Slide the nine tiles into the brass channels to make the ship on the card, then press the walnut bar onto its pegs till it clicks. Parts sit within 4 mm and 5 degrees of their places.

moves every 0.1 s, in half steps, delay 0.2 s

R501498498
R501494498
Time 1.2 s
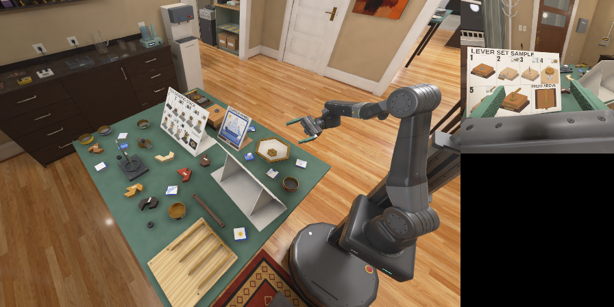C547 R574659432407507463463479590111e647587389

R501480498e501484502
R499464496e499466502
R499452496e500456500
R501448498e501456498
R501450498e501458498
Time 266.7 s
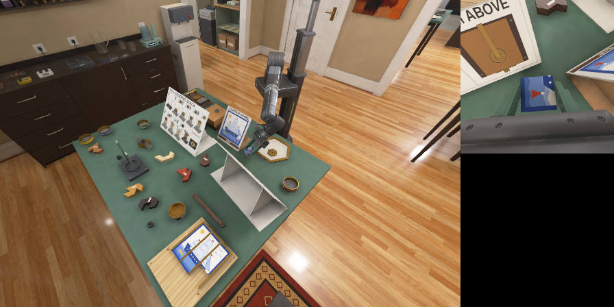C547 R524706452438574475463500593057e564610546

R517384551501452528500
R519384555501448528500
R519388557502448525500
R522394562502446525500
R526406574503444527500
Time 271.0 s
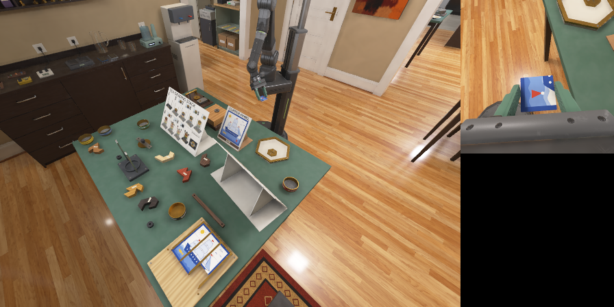C547 R554692569538578451421500438057e547556622

B518448518
B519445520
B520443521
B521440521
B522437522
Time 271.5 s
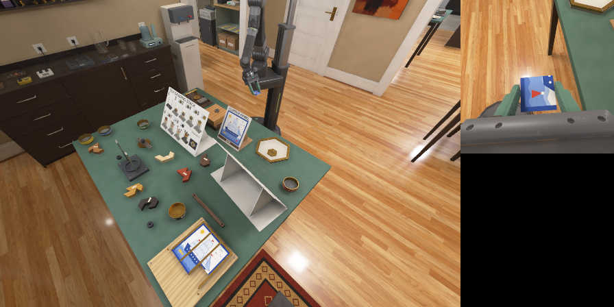C547 R542692591542578453426500433057e532556643

B523435524
B523434524
B524432524
B524431525
B525430526
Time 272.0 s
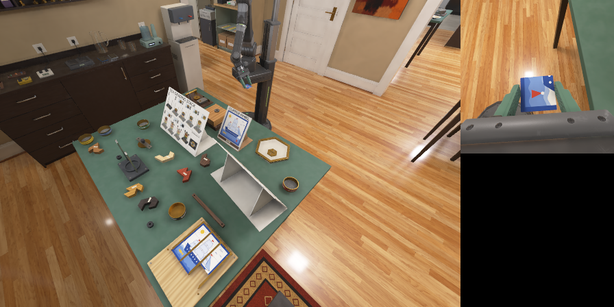C547 R526692616546578457432500427057e511556668

B525430525
B525429525
B525429526
B525429526
B524430525
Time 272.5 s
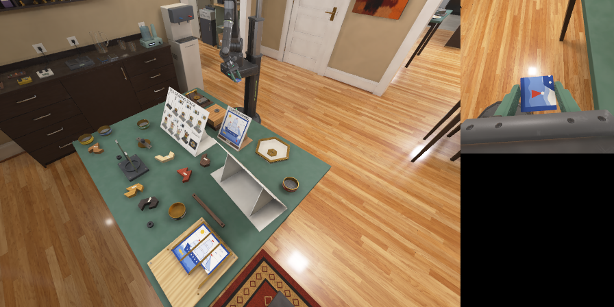C547 R506692642550578462439500421057e485556692

B524432524
B523433524
B523434524
B522436523
B522439522
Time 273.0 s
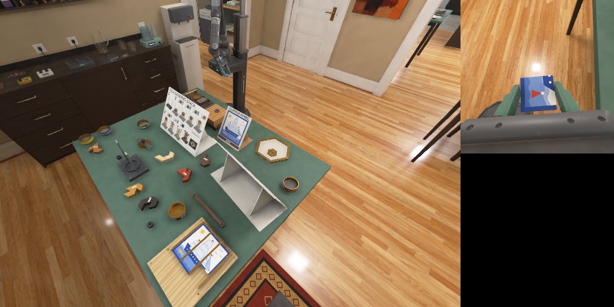C547 R484692666553578467447500415057e459556714

B521442521
B519444520
B518447519
B517450518
B516454517
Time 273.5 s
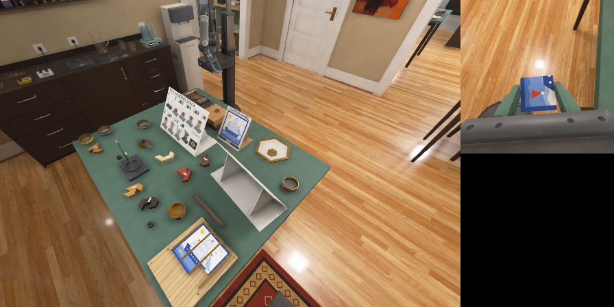C547 R463692685556578471454500411057e435556730

B514458515
B513462514
B512465512
B510470511
B508475509
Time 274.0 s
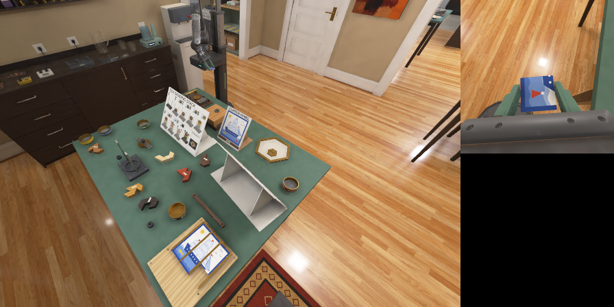C547 R447692697557578474459500409057e417556740

B507479507
B506483506
B504488504
B502493502
hold
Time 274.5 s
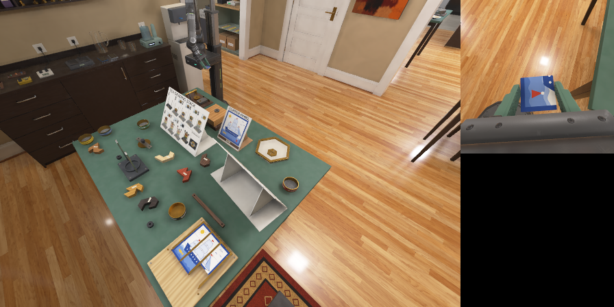C547 R438692703558578476462500408057e409556744

B503499501
B507498502
B512495503
B517493504
B521491505
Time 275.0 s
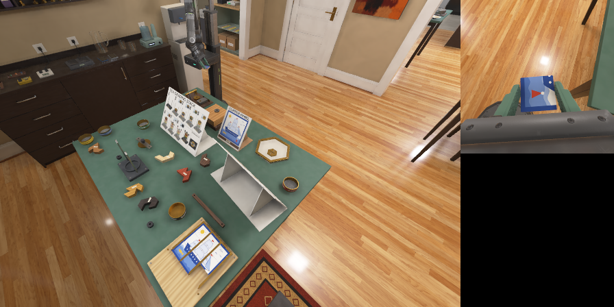C547 R436692703558578476462500407057e406556743

B525489506
B529488507
B533486508
B537485509
B541483510
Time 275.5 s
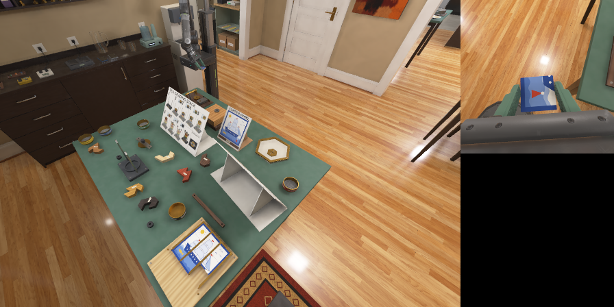C547 R424692696558578478465500406057e393556736

B545482511
B549480511
B552479512
B554477513
B557476514
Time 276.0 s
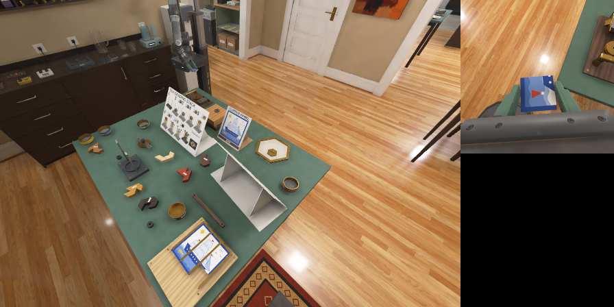C547 R406692686559578480468500405057e372556724

B559476514
B562475515
B564474515
B566473515
B567473516
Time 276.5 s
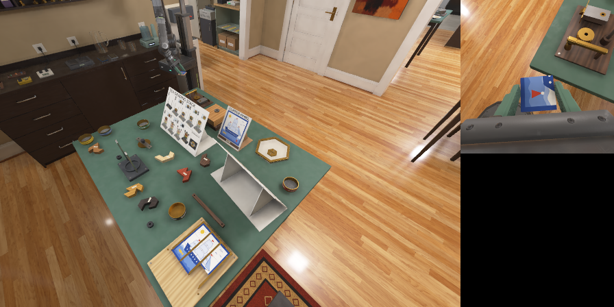C547 R382692670560578483473500404057e344556706

B568472517
B569472517
B569472516
B570472516
B570471516
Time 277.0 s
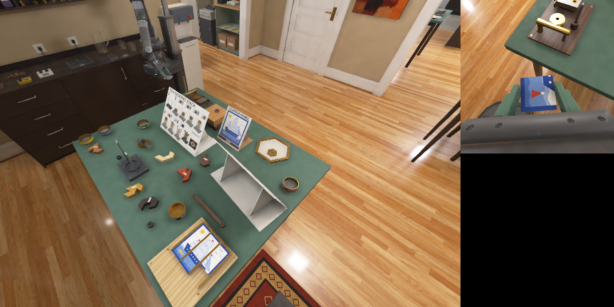C547 R354692651561578487479500402057e314556684

B569471517
B568472517
B568473516
B567473515
B565474515
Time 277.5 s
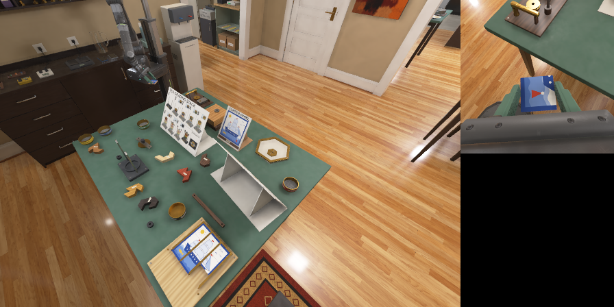C547 R327692629562578491485500401057e286556659

B562474515
B560475515
B558476514
B556477513
B553478513
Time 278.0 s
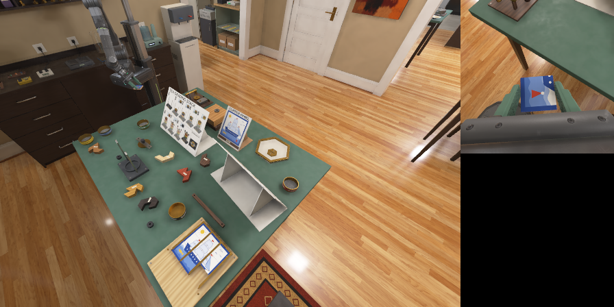C547 R304692608562578494491500400057e261556636

B550480512
B547481511
B543482510
B539484510
B535486509
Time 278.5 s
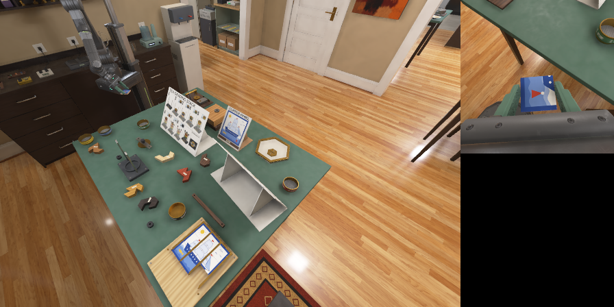C547 R286692590563578497496500400057e243556617

B531487507
B527488506
B523490505
B519492505
B514494504
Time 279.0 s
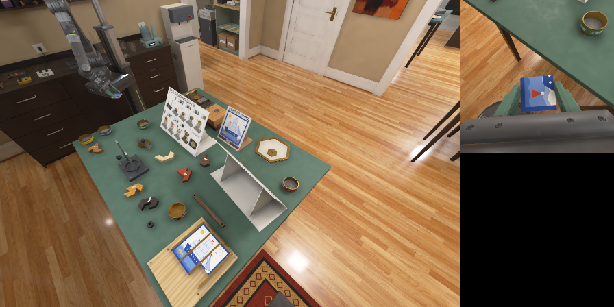C547 R275692578563578499499500400057e232556605

B510496502
hold
B502499501
B504498503
B509495504
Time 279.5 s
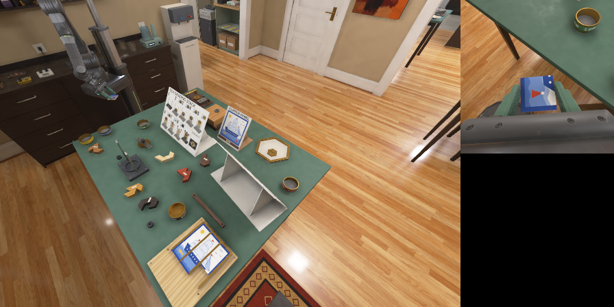C547 R272692574563578500499500400057e229556601

B513493506
B518490509
B522488511
B526485513
B530483516
